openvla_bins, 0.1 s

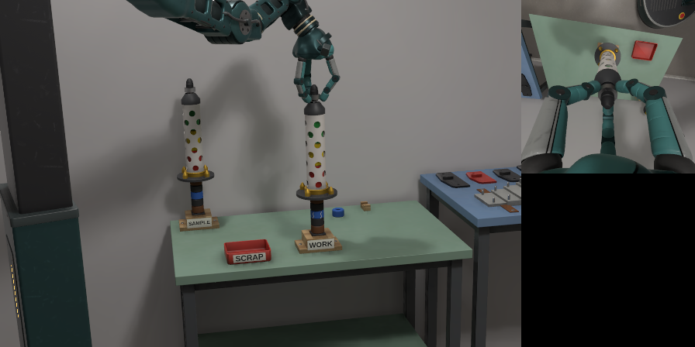R 130 -190 1926, 4 96 27, -97 -3 25, 28, tips 0 -22 152, 19 11 152, -20 11 152. Base. Camera 721, -4 -96 -26

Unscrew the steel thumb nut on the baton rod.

128 128 128 129 135 129 17 128 133 125 121 124 124 135 124 124 128 128 128
